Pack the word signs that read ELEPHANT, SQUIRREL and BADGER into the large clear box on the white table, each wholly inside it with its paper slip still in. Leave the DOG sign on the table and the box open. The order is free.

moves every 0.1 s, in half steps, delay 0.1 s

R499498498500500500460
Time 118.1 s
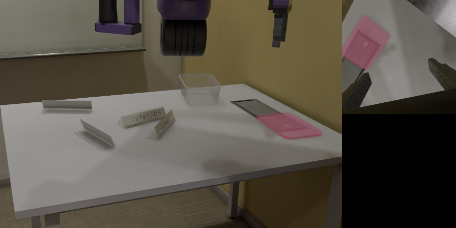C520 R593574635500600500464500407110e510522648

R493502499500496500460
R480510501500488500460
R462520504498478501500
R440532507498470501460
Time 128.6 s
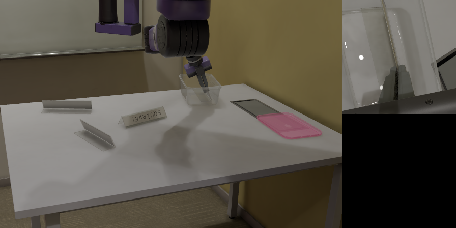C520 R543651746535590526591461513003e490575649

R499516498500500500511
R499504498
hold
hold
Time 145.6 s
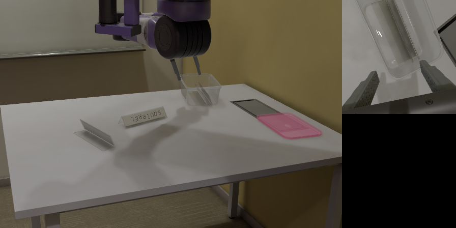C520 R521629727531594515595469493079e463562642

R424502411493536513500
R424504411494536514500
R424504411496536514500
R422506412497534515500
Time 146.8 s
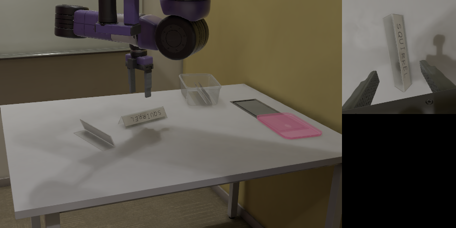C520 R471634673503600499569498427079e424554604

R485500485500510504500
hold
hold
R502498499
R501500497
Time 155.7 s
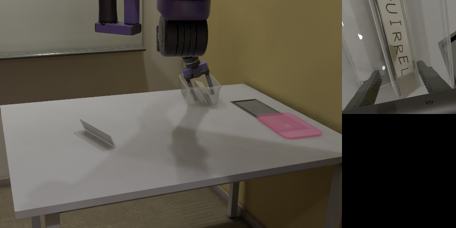C520 R540654737536593505592464513070e501574651

hold
hold
hold
R495484498
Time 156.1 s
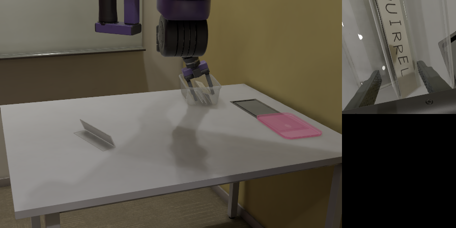C520 R541654737536593505592464513070e501574651

R489468497
R484444495
R484424495
R485412492
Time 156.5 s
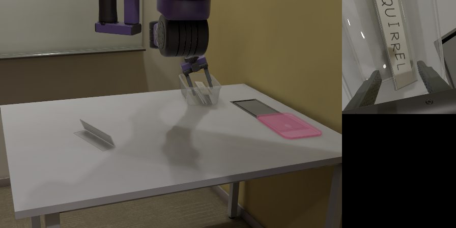C520 R539648737536593505592464513070e494571651

R489410483
R489416465
R490424451499500498500
R490436447
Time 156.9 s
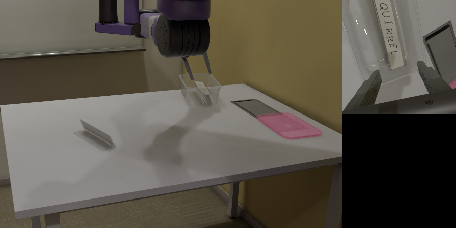C520 R536630733535593506592464513070e481561649

R493450447e441480479
R495466460e459492483
R498480474
R501490488
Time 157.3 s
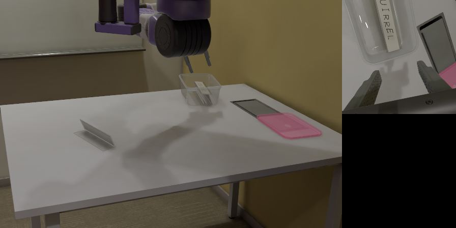C520 R534619722536593506592464513070e468556644

hold
R501496497
R501496497
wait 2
R502498499
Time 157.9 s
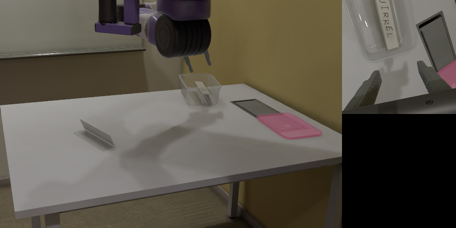C520 R534618721536593505592464513070e467556644

R503498501
hold
R501496497
hold
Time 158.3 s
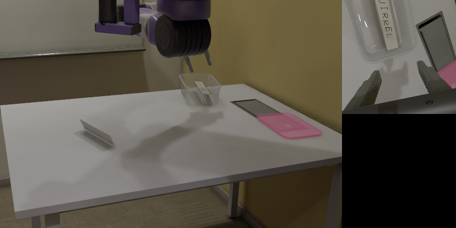C520 R534618722536593505592464513070e467556644

hold
hold
hold
hold
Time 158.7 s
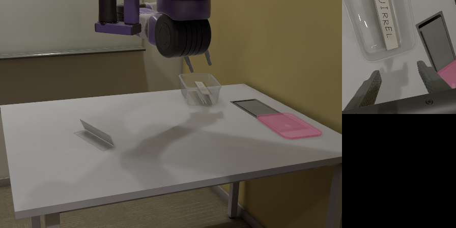C520 R534618721536593505592464513070e467556644

hold
hold
hold
hold
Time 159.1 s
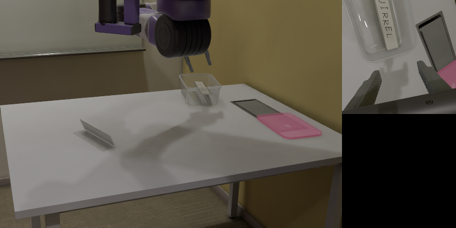C520 R534618721536593505592464513070e467556644

done
